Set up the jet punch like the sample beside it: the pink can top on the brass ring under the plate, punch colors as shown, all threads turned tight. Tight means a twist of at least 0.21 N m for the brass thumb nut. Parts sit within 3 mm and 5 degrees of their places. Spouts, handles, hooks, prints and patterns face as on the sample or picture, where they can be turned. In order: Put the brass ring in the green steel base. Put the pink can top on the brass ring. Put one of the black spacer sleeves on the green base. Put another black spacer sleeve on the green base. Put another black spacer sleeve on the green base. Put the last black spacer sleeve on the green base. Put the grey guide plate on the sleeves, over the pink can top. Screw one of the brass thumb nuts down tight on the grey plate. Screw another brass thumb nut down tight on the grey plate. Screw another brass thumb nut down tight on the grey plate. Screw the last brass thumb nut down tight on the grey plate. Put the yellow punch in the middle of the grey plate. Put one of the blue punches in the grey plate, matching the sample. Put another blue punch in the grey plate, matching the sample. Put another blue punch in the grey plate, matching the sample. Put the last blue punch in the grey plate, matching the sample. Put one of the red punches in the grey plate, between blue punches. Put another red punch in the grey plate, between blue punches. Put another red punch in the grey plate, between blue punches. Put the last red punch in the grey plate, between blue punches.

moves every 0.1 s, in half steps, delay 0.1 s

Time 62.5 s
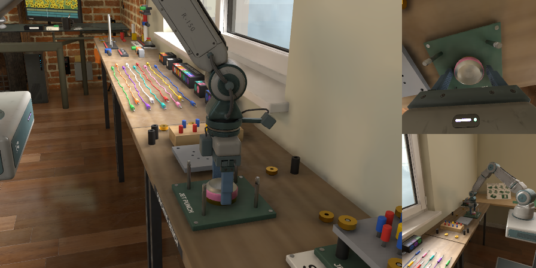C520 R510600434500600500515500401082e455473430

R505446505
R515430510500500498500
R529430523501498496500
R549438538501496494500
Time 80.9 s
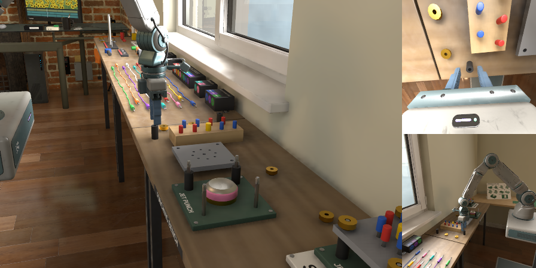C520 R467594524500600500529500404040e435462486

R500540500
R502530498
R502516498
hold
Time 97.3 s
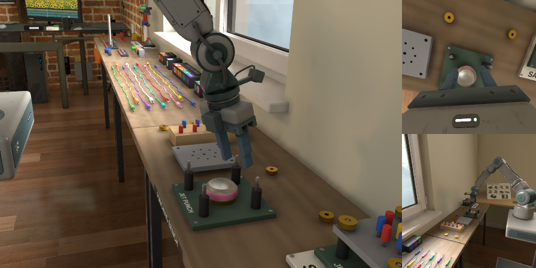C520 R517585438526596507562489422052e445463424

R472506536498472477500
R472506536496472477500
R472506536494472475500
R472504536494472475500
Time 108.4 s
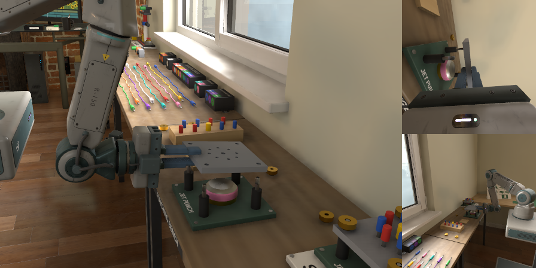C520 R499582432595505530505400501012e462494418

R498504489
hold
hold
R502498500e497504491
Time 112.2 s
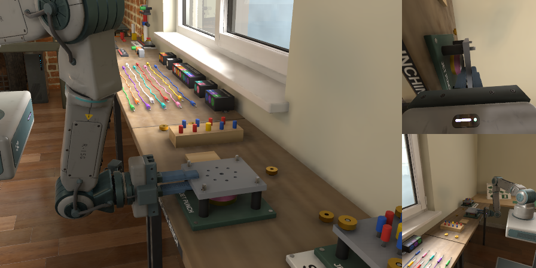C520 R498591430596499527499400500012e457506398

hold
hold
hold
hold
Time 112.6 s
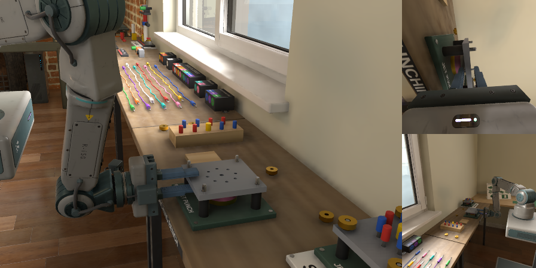C520 R498591431597499525499400500024e457507399

R492500497e495500491
R485500495500498500500e487502478
R477500492500496500500e479506466
R473500490500496500500e481502469
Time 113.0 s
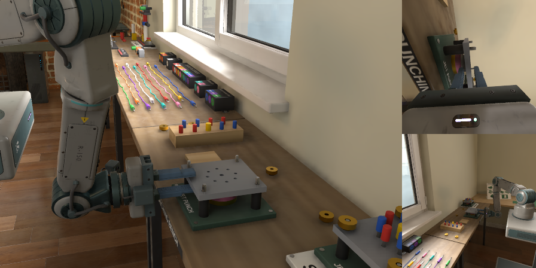C520 R496591430597499526499400500024e456507396

R475500490500496500500e484502475
R481496493e483500477
R490478496500498500500e476480474
R498458500e478456486
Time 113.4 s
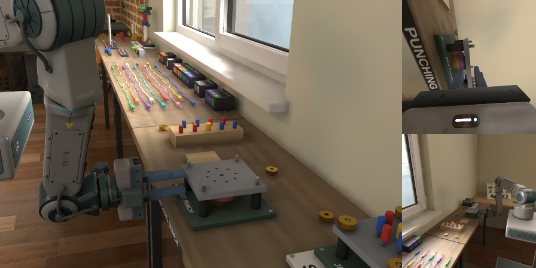C520 R492589428596499528499400500024e451506389

R505448505503500507500e481434503
R513450510506500513500
R522464516511502520500
R529482521516504529524
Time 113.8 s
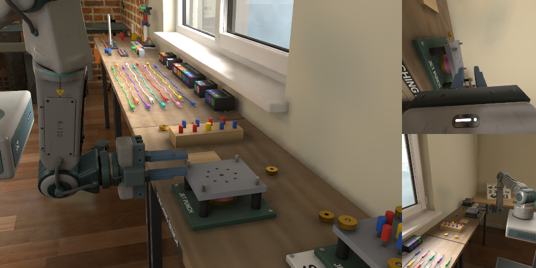C520 R494580430596506528508400495024e447491391

R534492526517506533500
R535496524519508533500
R533498523519510533500
R533498523517510533500
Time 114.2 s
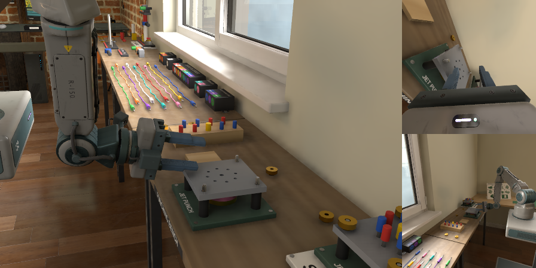C520 R501579435593526525531407480048e445478399

R532500525517510533500
R532502525517512533500
R533502523517514533500
R533500523517516533500
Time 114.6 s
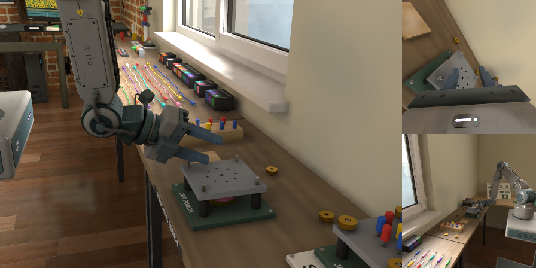C520 R508579440587545521549420465048e443468408

R531502523515516533500
R531502523515516531500
R531502521515518531500e493480529
R531502523515520533500e497482534
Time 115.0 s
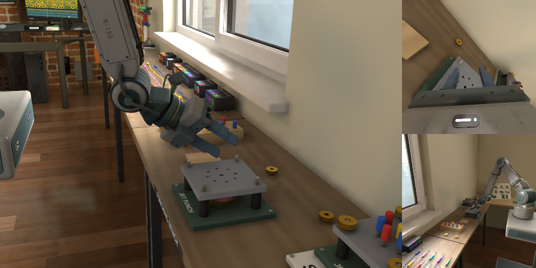C520 R515580445577561517561438450048e441463415

R531502523513520532500
R530502525511520530500
R528506525511522530500
R527508523511524530500
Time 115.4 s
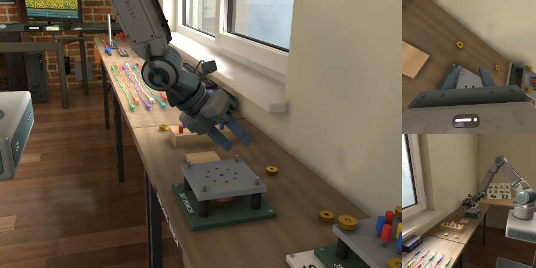C520 R521581450565575514564456437048e442460422

R529514523509524530500
R529520523509524530500
R528524525508526528500
R527524523508526528500
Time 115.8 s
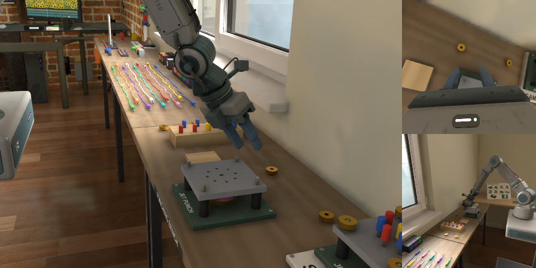C520 R528585455547588509557477421048e448462444

R526526524505526529500
R529526523505528529500
R528526525504528527500
R525526522502528527500
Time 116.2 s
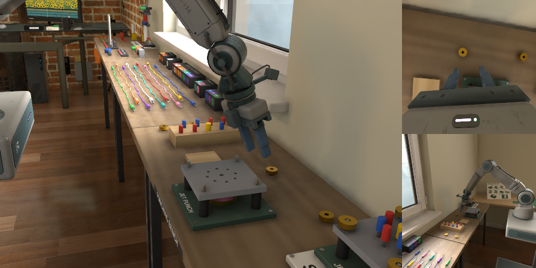C520 R533589460532595506545490411048e452469459

R525526522502528527500
R527524523500528526500
R527526523500528526500
R525526522500526524500
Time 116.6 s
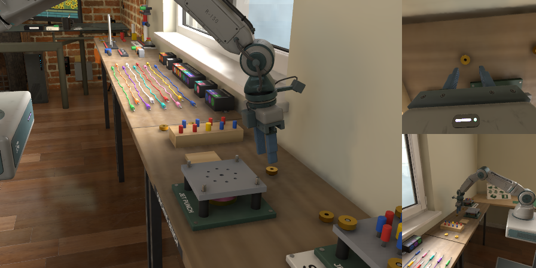C520 R539595465513599502527498404048e458483470

R520524517499520520500
R513520510498514514500
R505512505499508506500
hold
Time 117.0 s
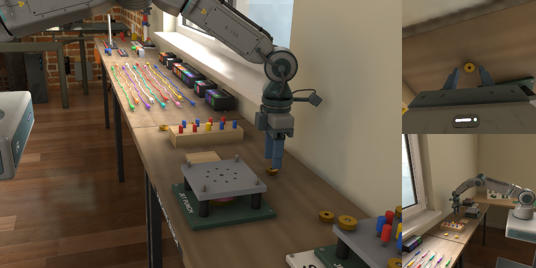C520 R542600468500600500514500401048e464499472

hold
hold
R500520498
R500538498
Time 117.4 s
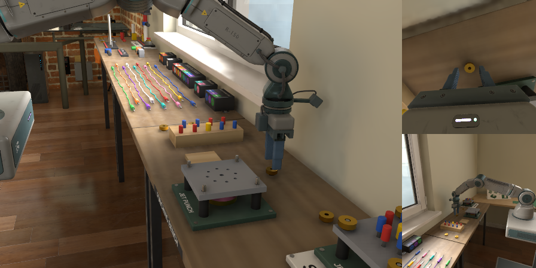C520 R543600468500600500513500401048e465500472

R500536498
R500516498500500500460
R498504500500500500460
R498502500500500500463
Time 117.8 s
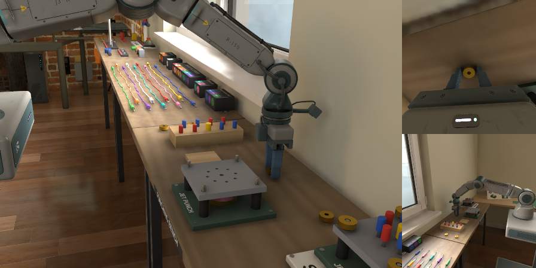C520 R543606468500600500513500401026e466504472

hold
R498498500
R493484493500492500500
R487466482500480500500
R473448465500464500500
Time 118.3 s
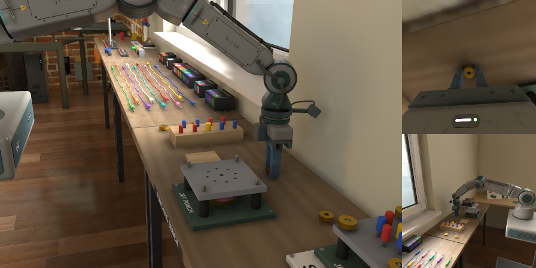C520 R542605467500600500516500401026e465502472

R462440449500448500500
R453436440500438502500
R449438437500432502500e468418460
R448448435500428500500
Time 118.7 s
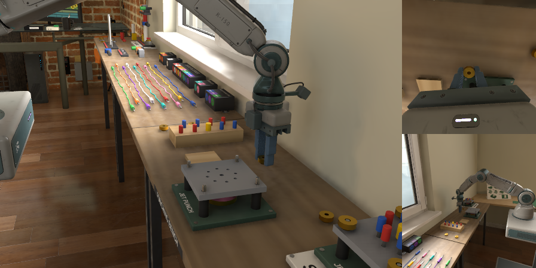C520 R533591456500600500554500416026e459481463

R444458430500426500500
R441474426498420502500
R438486421498416502500
R436494421500414502500
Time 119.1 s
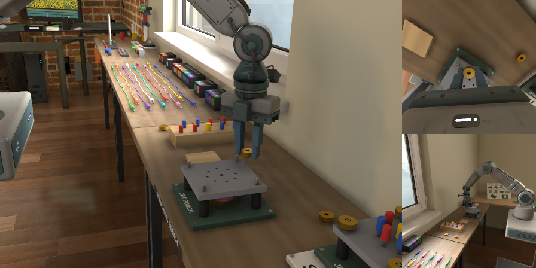C520 R521584441500600500591500459026e452468450

R436496421500414500500
R437500423500416500500
R443502428500422500500
R455508442500438502500
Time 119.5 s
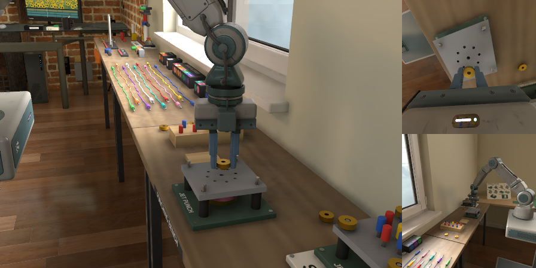C520 R507583424500600500598500520026e445461434

R470510461500458502500
R485508481500478500500
R495502493
hold
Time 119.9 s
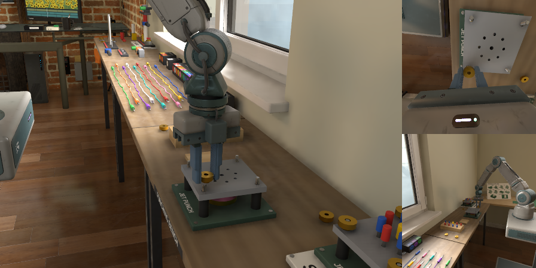C520 R502585417500600500589500545026e444460429

hold
R498504500
R498508502
R498514502e509506508
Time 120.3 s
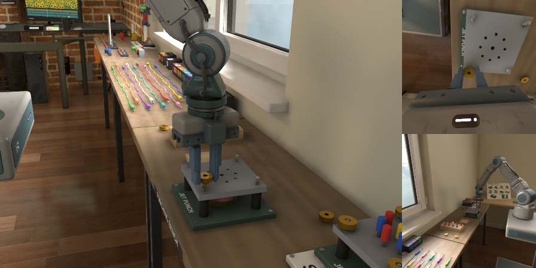C520 R501585417500600500589500545026e444460429

R500514500
R500512500
R500510500
hold
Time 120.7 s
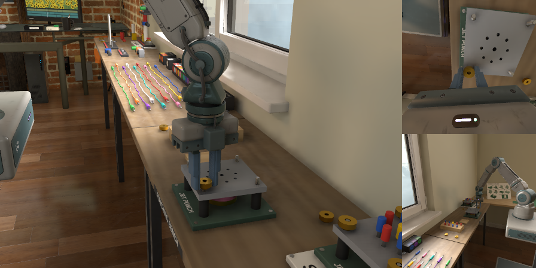C520 R501588417500600500589500545026e445462430

hold
R500504500500534500500
R500504500500572500500
R500502502500594500500
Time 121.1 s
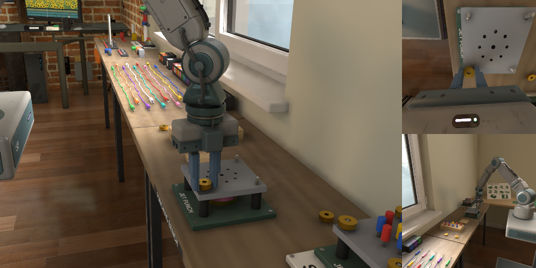C520 R501588417500600500596500529026e446462431

R500502502500604500500
R500502502500608500500
R498502502500608500500
R498502502502608500500e511510544
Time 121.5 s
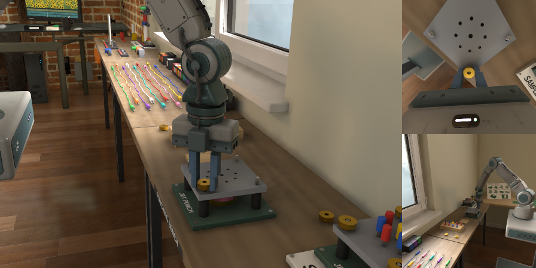C520 R501588417500600500585500447025e448463440

R498502502502608500500
R498502502500608500500
R497502504500608500500
R497502504502608500500
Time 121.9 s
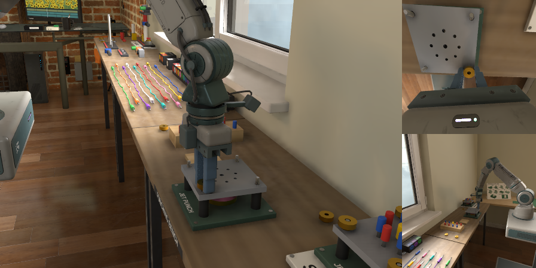C520 R502588417500600500522500403025e450465449

R497502504502606500500
R497504504500606500500
R497504504502608500500e511520544
R497504506502608500500
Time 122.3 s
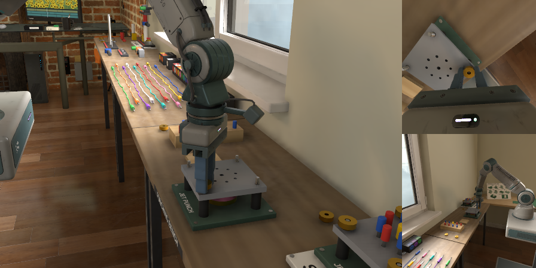C520 R502588417500600500447500415025e452469457

R497504506500608500500
R497504506502608500500
R497504506502608500500
R497504506502608500500
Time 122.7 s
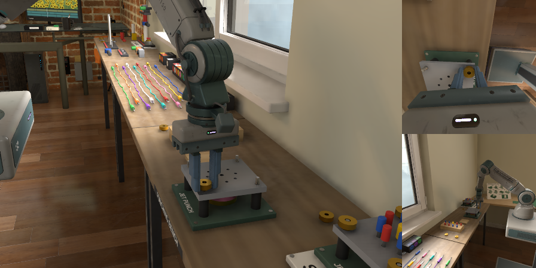C520 R501588416500600500405500468025e453472463

R497504506502608500500e508530540
R499504506502608500500
R499504506502608500500
R499504506500608500500
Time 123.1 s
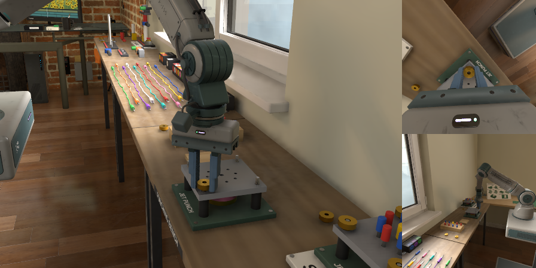C520 R501588416500600500411500545025e455478471

R499504506500606500500
R499504506502600498500e505528529
R499504506500586498500
R499504506500552500500
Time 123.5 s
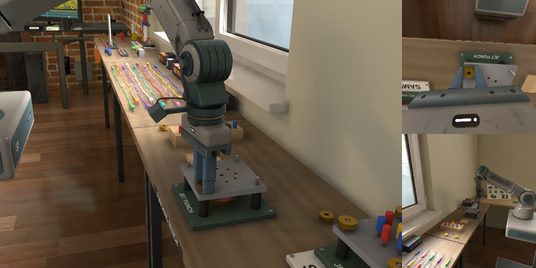C520 R501588417500600500465500594025e456483477

R499504506502520500500
hold
hold
R499504506502464500510
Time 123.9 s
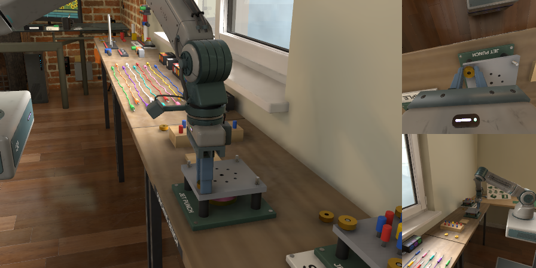C520 R501588417500600500480500598025e456485479

R499504506502424500500
R499502504500402500500
R500498498500394500500e494474475
R500498500500392500500
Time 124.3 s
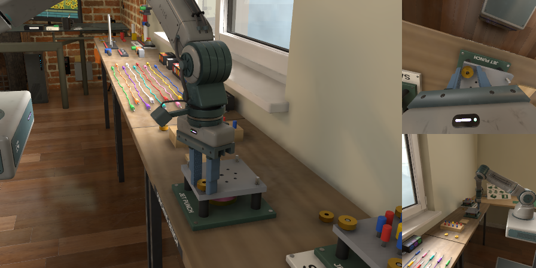C520 R501589417500600500425500566035e455480474

R500500498500392500500
R500500498500390500500
R500500498500390500500e495476467
R500500500500390500500
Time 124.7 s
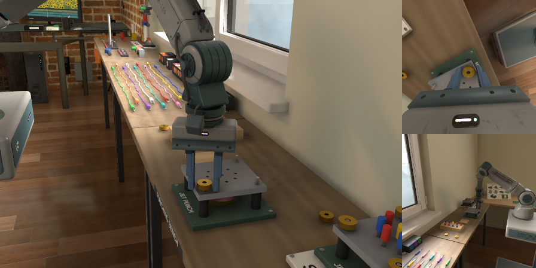C520 R501589417500600500400500491035e454474467

R500498502500390500500
R500498500500390500500
R500500500500392500500e493482467
R502500500500392500500
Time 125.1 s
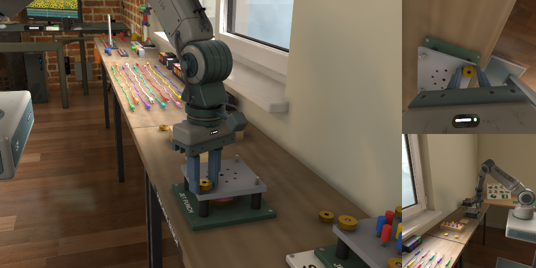C520 R501589417500600500438500422035e452469459

R500500500500390500500
R500498500500390500500
R498500500500392500500
R500500500500392500500
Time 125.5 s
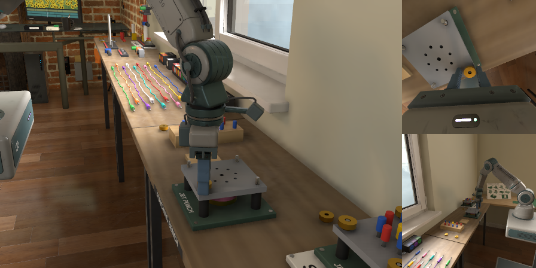C520 R501589417500600500504500400035e451466452

R500500498498390500500
R500498498498390500500e491492466
R500500500500392500500
R500500500500392500500
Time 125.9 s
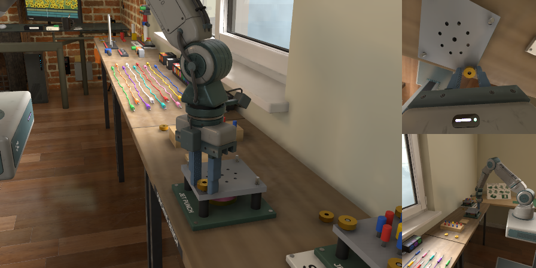C520 R501589417500600500575500434035e449464444

R500500498500392500500
R500500500500400500500
R500500500500412500500
R500500500500446500500
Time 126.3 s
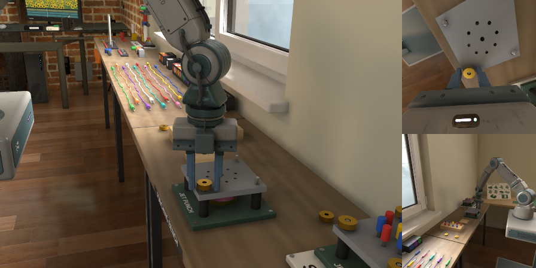C520 R501589417500600500600500504035e447463435

hold
hold
hold
R498500500500538500465e504500523
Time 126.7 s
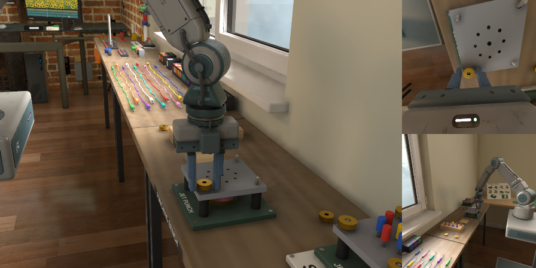C520 R501589417500600500598500520035e447463432

R498500500500576500500
R500500502500598500500
R500500502500608500500
R500500502500612500500
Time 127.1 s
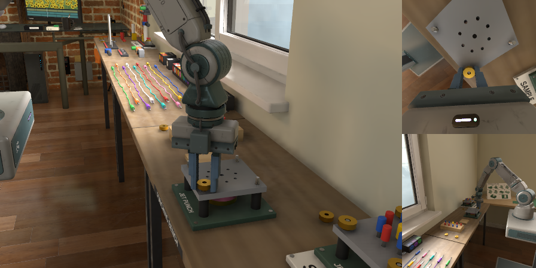C520 R501589417500600500594500465026e448463438

R500500502500612500500
R499500504500612500500
R499500504500612500500e511512548
R499500504502610500500
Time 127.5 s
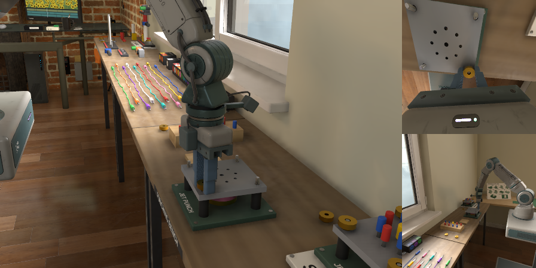C520 R501589417500600500528500404026e450465449

R497500504502610500500
R497500504500612500500
R497500504500612500500e509520548
R499500504500610500500
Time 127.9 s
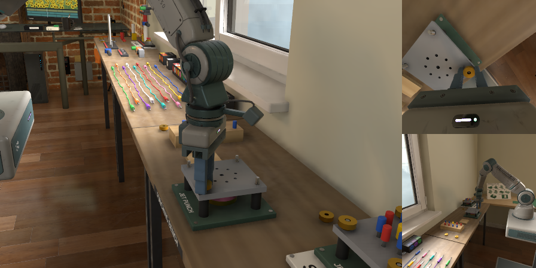C520 R501589417500600500458500409026e452468455

R499500504500610500500
R500500502500612500500
R500500502502612500500
R499500504500610500500e508528540
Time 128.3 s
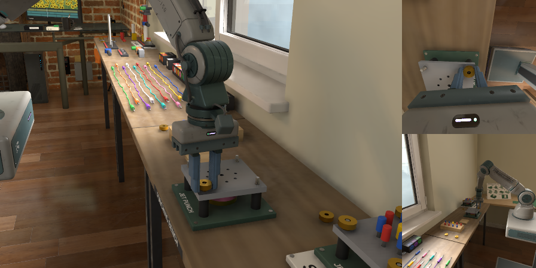C520 R501589417500600500402500479025e454474465

R499500504500610500500
R497500504500612500500
R497500504500612500500e506530535
R497500504500612500500
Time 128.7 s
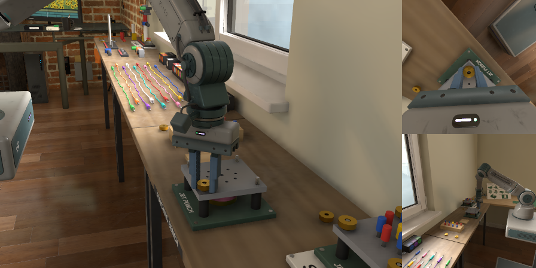C520 R502589417500600500418500557025e455480473

R497502504500612500500
R497502504500612500500e505530529
R495502503500610500500
R495502505500610500500
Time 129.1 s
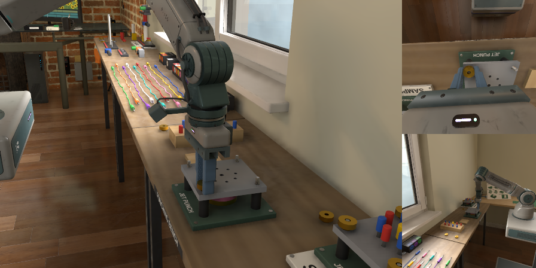C520 R502589417500600500477500597025e457485478

R495502505500610500500e502528525
R495502505502604500500
R495502505502590500500e503526519
R495502505502554502500
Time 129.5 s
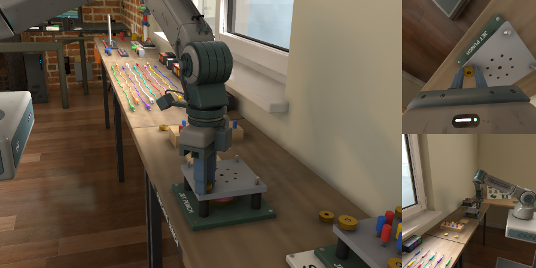C520 R502589416501600500551500586025e457490482

R495502507502520502500
hold
hold
R497502508502462500510
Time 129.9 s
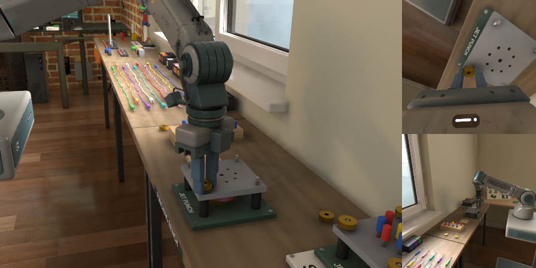C520 R502589416500600499565500576025e458492484

R497502508502424502500
R497500504500402502500e497476483
R498500498500394500500
R500500500502392500500e498474477
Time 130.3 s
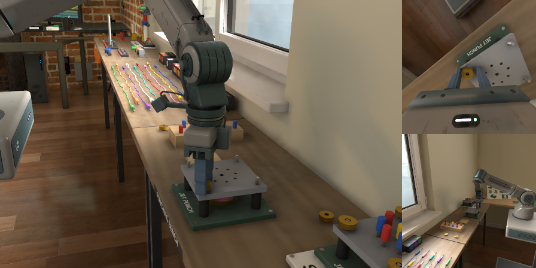C520 R501589417500600499515501599035e457489482

R500500498500392500500
R500500498500392500500
R498498498500392500500e494472473
R500498498500390500500
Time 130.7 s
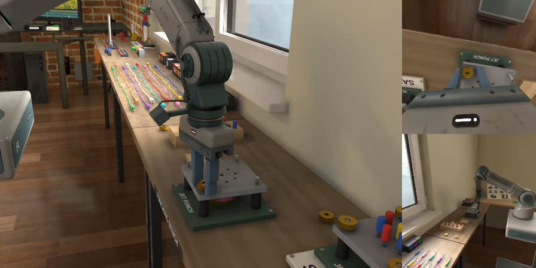C520 R501589417500600500432500574035e456482475

R500500502500390500500
R500500500500392500500e495474471
R500500500500392500500
R502500502500390500500
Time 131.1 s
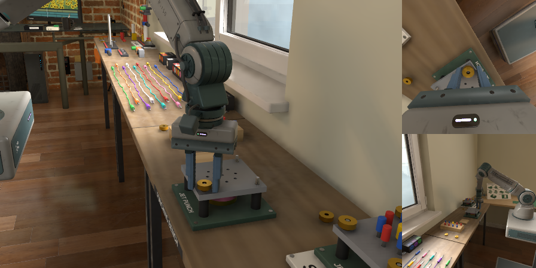C520 R501589417500600500401500512035e455477470

R500498500500392500500
R498498500500392500500e493478467
R500500500500392500500
R500500500500392500500
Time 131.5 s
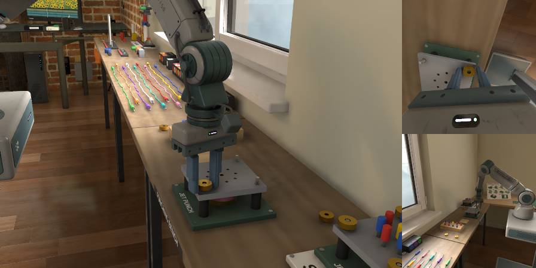C520 R501589417500600500422500437035e453472463

R500498498500392500500
R500500498500392500500
R500500500500392500500
R500500500500390500500e493488467
